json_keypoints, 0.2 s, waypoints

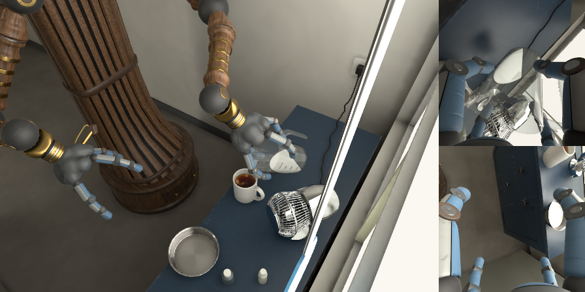R 549 -453 152, 44 33 -83, 65 -76 4, 195, tips 0 -110 179, 109 0 179, 0 109 179, -109 0 179. L 907 -88 151, 55 29 -78, -17 96 24, 121, tips 0 67 179, 60 2 179, 0 -73 178, -66 2 179. Camera 1169 -650 900, -43 50 -75, 80 59 -7
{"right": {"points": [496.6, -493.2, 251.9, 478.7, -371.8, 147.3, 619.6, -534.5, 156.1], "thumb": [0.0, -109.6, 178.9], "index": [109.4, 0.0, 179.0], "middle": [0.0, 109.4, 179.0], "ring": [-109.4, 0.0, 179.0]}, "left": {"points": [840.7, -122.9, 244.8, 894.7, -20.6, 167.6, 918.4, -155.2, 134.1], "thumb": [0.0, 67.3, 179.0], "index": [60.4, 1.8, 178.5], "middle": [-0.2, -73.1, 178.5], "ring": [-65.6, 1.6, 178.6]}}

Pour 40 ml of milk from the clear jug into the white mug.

{"right": {"points": [496.3, -492.5, 252.0, 478.5, -371.1, 147.3, 619.4, -533.8, 156.4]}, "left": {"points": [839.7, -121.9, 246.3, 895.1, -26.0, 167.7, 916.5, -147.3, 137.3], "thumb": [0.0, 51.7, 175.9], "index": [39.5, 2.8, 173.6], "middle": [-1.3, -57.0, 177.5], "ring": [-43.5, 3.7, 173.7]}}
